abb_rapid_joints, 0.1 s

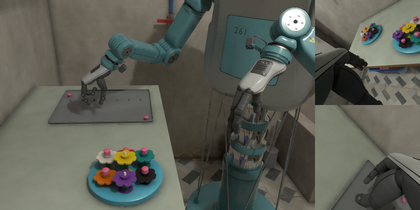R joints 7 28 1 110 4 -84 44, 451 -408 864, 0 1 -100, 79 -61 -1, 15, tips 16 25 125, 15 68 125, 6 43 74. L joints 37 29 -47 139 17 -113 58, 388 132 991, 0 0 -100, -100 0 0, 96, tips 15 12 123, 21 -106 124, 4 -106 125. Torso joints 353. Base. Camera 931 357 1290, -65 -61 -44, -69 72 2
T_ROB_R: MoveAbsJ [7.1,28.3,1.3,110.1,4.4,-83.5,43.7], vmax, fine, tool0;
T_ROB_R: g_MoveTo 15.4;
T_ROB_R: Set_thumb [15.5,25.2,124.5];
T_ROB_R: Set_index [15.3,67.8,125.2];
T_ROB_R: Set_middle [6.4,43.4,74.0];
T_ROB_L: MoveAbsJ [37.4,29.3,-46.6,139.0,17.2,-112.7,58.4], vmax, fine, tool0;
T_ROB_L: g_MoveTo 96.0;
T_ROB_L: Set_thumb [15.2,12.0,123.1];
T_ROB_L: Set_index [21.2,-105.7,124.2];
T_ROB_L: Set_middle [4.1,-106.2,125.3];
Set_torso [352.8];
Set_base [0.0,0.0,0.0];

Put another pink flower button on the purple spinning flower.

T_ROB_R: MoveAbsJ [7.4,27.8,4.7,106.8,0.8,-84.4,47.9], vmax, fine, tool0;
T_ROB_R: g_MoveTo 15.7;
T_ROB_R: Set_thumb [15.5,25.3,124.5];
T_ROB_R: Set_index [15.2,68.6,126.0];
T_ROB_R: Set_middle [6.1,44.1,74.5];
Set_base [0.0,-0.1,0.0];
